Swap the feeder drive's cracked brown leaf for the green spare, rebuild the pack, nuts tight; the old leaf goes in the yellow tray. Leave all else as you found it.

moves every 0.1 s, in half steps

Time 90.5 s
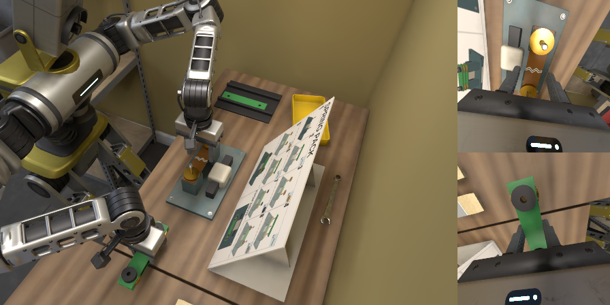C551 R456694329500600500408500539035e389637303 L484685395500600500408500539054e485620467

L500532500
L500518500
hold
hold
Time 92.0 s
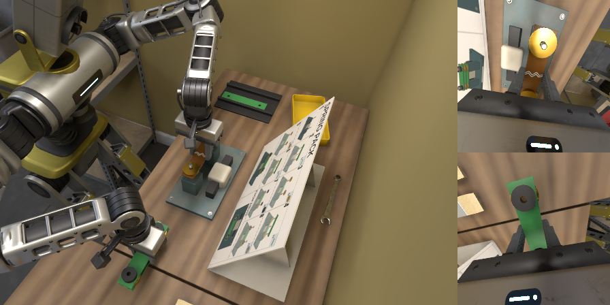C551 R456694329500600500408500539035e389637303 L484683396500600500408500539035e485620467

L500460500
L500460500
L500462500
L497462503
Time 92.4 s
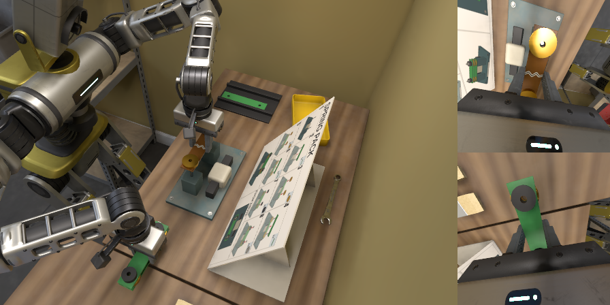C551 R456694329500600500408500539035e389637303 L484674396500600500408500539035e484616468

L484460508
L467464517
L445498529e494482526
L431538537e499492530
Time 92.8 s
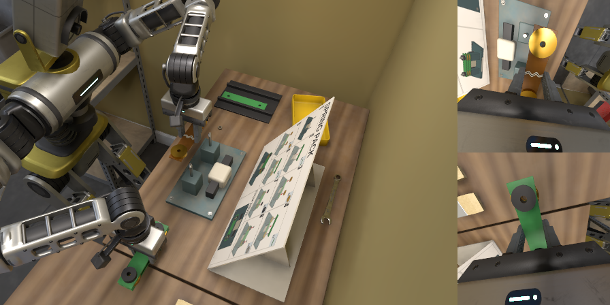C551 R456694329500600500408500539035e389637303 L475672400500600500408500539035e482612471

L433570538
L442588532
L455598525
L467602517
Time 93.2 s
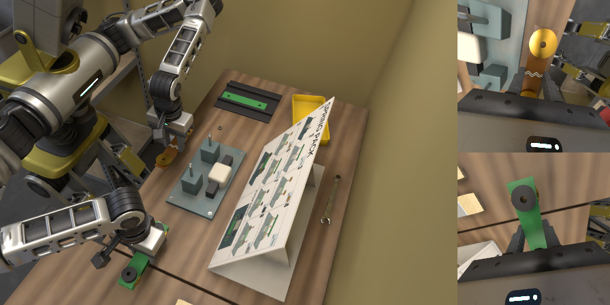C551 R456694329500600500408500539035e389637303 L464691407500600500408500539035e485616474

L480590511
L491572505e509526482
L497548503
L497528501
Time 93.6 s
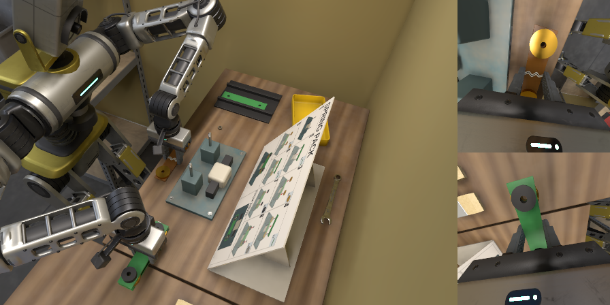C551 R456694329500600500408500539035e389637303 L462705408500600500408500539035e487623470

L500512500
L500502500
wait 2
L500502500500500500515
hold
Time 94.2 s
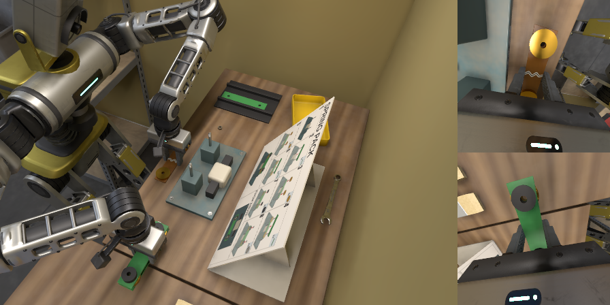C551 R456694329500600500408500539035e389637303 L462706408500600500408500539037e487624469

hold
hold
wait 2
L500492500
L500480500
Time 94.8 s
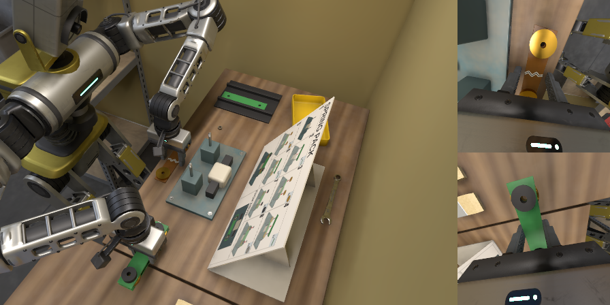C551 R456694329500600500408500539035e389637303 L462705407500600500408500539050e487624469

L502462505500494500494
L508448512500480500500
L521440524500468500500
L535442540500460500500
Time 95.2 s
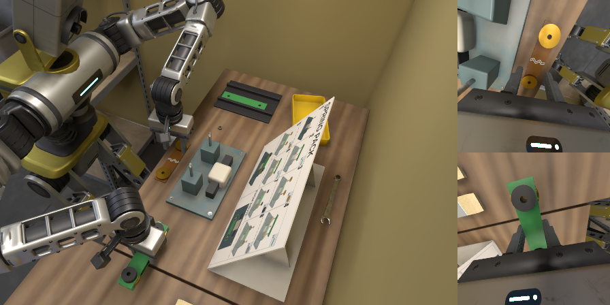C551 R456694329500600500408500539035e389637303 L466694411500600500403500522044e486618476

L547450554500456500500
L554462563500454500500e485484585
L561472572500452500500e482492588
L566482581500450500500e480504587
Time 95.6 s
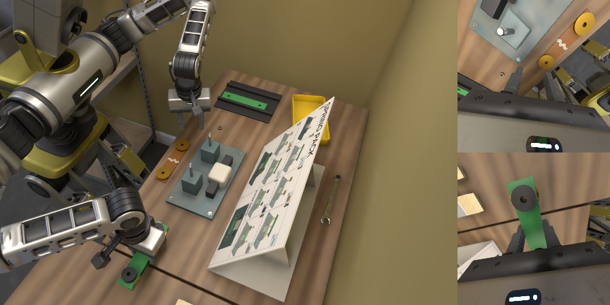C551 R456694329500600500408500539035e389637303 L478686426500600499401500487044e483615494

L572490583500448500500
L573496586502448501500
L573500586503448499500
L574504584501446498500
